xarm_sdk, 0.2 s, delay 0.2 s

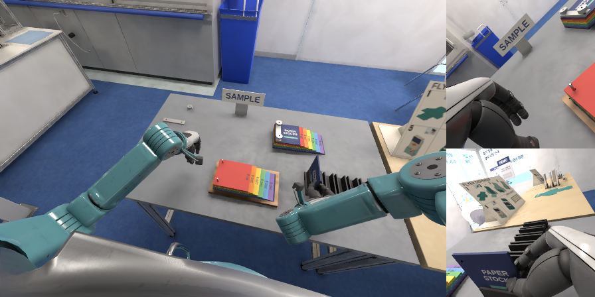R 442 -234 67, 86 0 -50, 0 -100 0, 0, tips 15 36 123, 21 50 125, 4 52 125. L 447 196 110, 0 0 -100, -100 1 0, 29, tips 15 -25 125, 21 -69 125, 4 -69 126. Base. Camera 104 16 636, 60 13 -79, 21 -98 0
right.set_servo_cartesian([442.0, -234.3, 66.9, 180.0, -59.7, -0.1])
right.set_gripper_position(4)
right.move_thumb(15.3, 35.7, 123.4)
right.move_index(20.9, 50.3, 124.8)
right.move_middle(4.1, 51.9, 124.9)
left.set_servo_cartesian([447.1, 196.2, 110.1, 179.9, 0.0, -90.5])
left.set_gripper_position(260)
left.move_thumb(15.3, -24.6, 124.7)
left.move_index(21.0, -68.7, 125.0)
left.move_middle(4.3, -69.2, 125.8)
base.move(0.0, 0.0, 0.0)

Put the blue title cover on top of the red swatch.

right.set_servo_cartesian([441.8, -233.6, 88.9, 180.0, -59.7, -0.1])
right.set_gripper_position(0)
right.move_thumb(18.1, 60.5, 114.1)
right.move_index(19.7, 34.4, 116.7)
right.move_middle(4.9, 43.9, 120.5)
left.set_servo_cartesian([447.0, 196.4, 110.3, 179.9, 0.0, -90.5])
left.set_gripper_position(261)
left.move_thumb(15.4, -23.8, 123.9)
left.move_index(21.0, -68.9, 125.0)
left.move_middle(4.3, -69.1, 125.8)
base.move(0.1, 0.1, 0.0)
